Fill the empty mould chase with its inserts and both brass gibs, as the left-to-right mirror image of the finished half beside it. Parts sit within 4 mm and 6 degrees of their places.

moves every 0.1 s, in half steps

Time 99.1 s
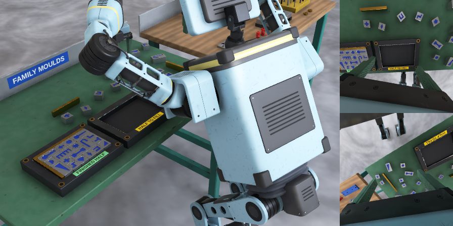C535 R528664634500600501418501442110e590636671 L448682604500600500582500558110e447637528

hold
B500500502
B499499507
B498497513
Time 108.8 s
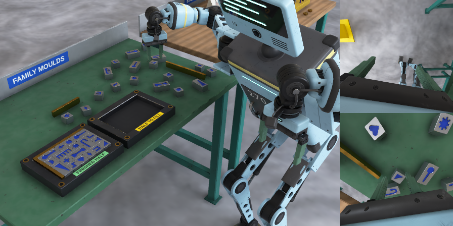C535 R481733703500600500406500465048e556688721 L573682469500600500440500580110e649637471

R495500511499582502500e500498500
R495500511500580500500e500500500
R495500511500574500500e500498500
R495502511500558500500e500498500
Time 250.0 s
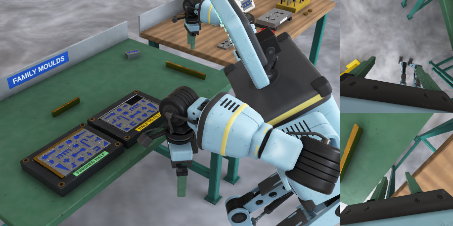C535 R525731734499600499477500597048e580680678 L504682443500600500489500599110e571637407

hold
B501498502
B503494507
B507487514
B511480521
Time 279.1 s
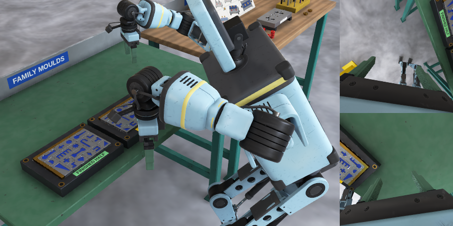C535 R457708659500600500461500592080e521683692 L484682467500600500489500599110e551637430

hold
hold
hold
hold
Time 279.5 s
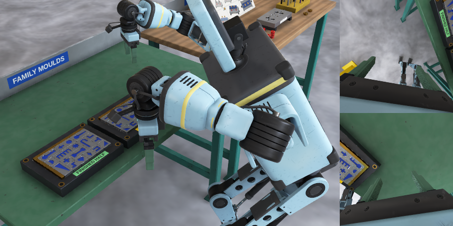C535 R457708659500600500461500592080e521683692 L484682467500600500489500599110e551637430

done
